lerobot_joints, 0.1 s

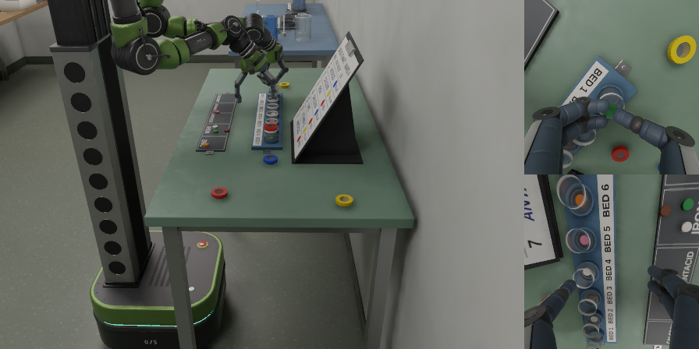R joints -50 -2 98 -32 -67 -129, 400 70 91, 5 0 -100, -100 -7 -5, 100, tips 0 -59 146, 12 58 147, -12 58 147. L joints 2 -11 103 -27 -56 -138, 454 280 62, 5 3 -100, 81 58 6, 5, tips 0 11 129, 12 -11 131, -12 -12 131. Torso joints 795. Base. Camera 500 -1462 655, -5 87 -49, 100 4 -2
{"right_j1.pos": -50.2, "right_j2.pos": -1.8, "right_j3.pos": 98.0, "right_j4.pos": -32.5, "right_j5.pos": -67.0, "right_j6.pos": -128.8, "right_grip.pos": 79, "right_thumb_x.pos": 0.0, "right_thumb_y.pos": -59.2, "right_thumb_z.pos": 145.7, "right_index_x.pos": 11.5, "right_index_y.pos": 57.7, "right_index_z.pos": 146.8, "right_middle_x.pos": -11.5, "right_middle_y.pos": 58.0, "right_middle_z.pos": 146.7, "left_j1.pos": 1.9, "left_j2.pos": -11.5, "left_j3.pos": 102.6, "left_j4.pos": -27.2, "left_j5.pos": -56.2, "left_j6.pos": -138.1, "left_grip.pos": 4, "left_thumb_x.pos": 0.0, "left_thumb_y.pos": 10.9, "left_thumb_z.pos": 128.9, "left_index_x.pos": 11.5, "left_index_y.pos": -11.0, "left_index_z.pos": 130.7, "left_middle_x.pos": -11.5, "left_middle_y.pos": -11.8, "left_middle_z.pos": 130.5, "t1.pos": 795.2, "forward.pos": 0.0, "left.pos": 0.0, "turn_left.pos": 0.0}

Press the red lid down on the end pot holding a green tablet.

{"right_j1.pos": -51.0, "right_j2.pos": -1.4, "right_j3.pos": 95.4, "right_j4.pos": -32.6, "right_j5.pos": -65.1, "right_j6.pos": -127.6, "right_grip.pos": 79, "right_thumb_x.pos": 0.0, "right_thumb_y.pos": -58.7, "right_thumb_z.pos": 145.6, "right_index_x.pos": 11.5, "right_index_y.pos": 57.6, "right_index_z.pos": 146.7, "right_middle_x.pos": -11.5, "right_middle_y.pos": 58.4, "right_middle_z.pos": 146.7, "left_j1.pos": 1.9, "left_j2.pos": -11.5, "left_j3.pos": 102.6, "left_j4.pos": -27.2, "left_j5.pos": -56.2, "left_j6.pos": -138.1, "left_grip.pos": 0, "left_thumb_x.pos": 0.0, "left_thumb_y.pos": 7.1, "left_thumb_z.pos": 127.0, "left_index_x.pos": 11.5, "left_index_y.pos": -8.0, "left_index_z.pos": 128.6, "left_middle_x.pos": -11.5, "left_middle_y.pos": -8.7, "left_middle_z.pos": 128.7, "t1.pos": 795.2, "forward.pos": 0.0, "left.pos": 0.1, "turn_left.pos": 0.0}
